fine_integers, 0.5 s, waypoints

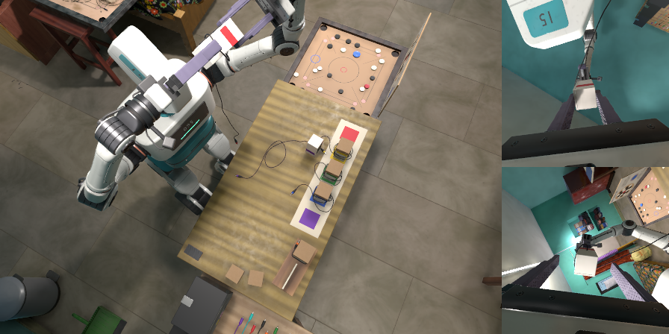R 301 55 789, 0 100 -9, -57 -8 -81, 126. L 301 148 780, 0 -100 8, 82 -5 -57, 48. Base. Camera 719 -214 1416, -26 20 -95, 77 64 -7
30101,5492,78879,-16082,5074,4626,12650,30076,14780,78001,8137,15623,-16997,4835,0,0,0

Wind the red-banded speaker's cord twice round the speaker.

30045,5439,79855,-15696,4319,4098,12650,30045,14779,79548,7841,16497,-17238,3837,-3,4,-1
